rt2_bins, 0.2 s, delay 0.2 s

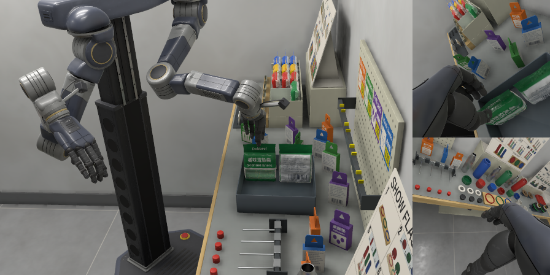R 291 -446 1108, 0 -1 -100, 100 0 0, 96, tips 15 -12 123, 21 106 124, 4 106 125, -13 107 122, -28 104 102. L 431 104 966, 0 0 -100, 47 -88 0, 25, tips 15 -27 124, 21 -66 125, 4 -67 125, -12 -68 122, -28 -70 110. Base. Camera 1200 -979 1708, -60 64 -48, 76 64 -9

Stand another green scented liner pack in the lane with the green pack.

0 128 128 128 128 128 128 0 128 128 128 128 128 128 128 128 128 128 128 128 128 128 128 128 129 112 128 128 128 189 128 128 128 128 128 128 128 128 128 128 128 128 128 128 128 128 128 128
